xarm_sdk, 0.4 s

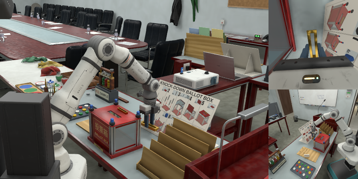R 436 -411 83, 0 0 -100, 70 -71 0, 29. Base. Camera -964 -350 755, 95 1 -32, 2 -100 2
arm.set_servo_cartesian([435.9, -411.3, 82.8, 179.7, 0.1, 44.5])
arm.set_gripper_position(225)
base.move(0.0, 0.0, 0.0)

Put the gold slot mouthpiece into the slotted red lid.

arm.set_servo_cartesian([428.5, -392.7, 185.3, 178.6, -0.2, 42.8])
arm.set_gripper_position(0)
base.move(0.1, -0.1, 0.0)
